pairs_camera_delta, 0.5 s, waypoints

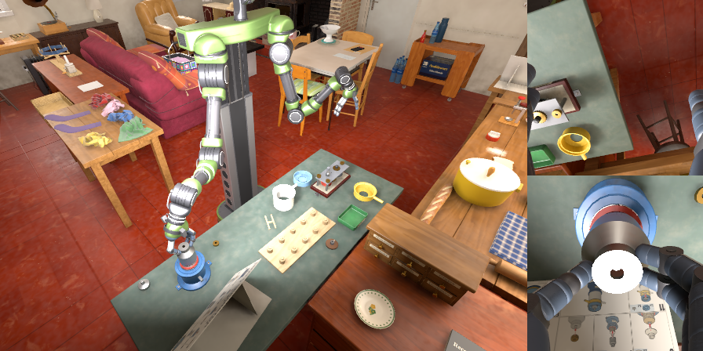R -310 277 1061, 3 75 66, 57 -55 61, 33, tips 0 -25 145, 12 25 146, -12 25 146. L 501 -393 1649, 3 75 66, 91 -29 28, 126, tips 0 75 145, 12 -74 147, -12 -74 147. Base. Camera 1875, -3 -75 -66

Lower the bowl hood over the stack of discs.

R: position x=-1 y=+7 z=+7 rotation rx=+0.9 ry=+0.0 rz=+0.0 grip=-15 thumb thumb_x=+0 thumb_y=+6 thumb_z=-1 index index_x=+0 index_y=-4 index_z=-1 middle middle_x=+0 middle_y=-6 middle_z=-2 | L: position x=+0 y=+0 z=+0 | base forward=+0 left=+0 turn_left=+0.0
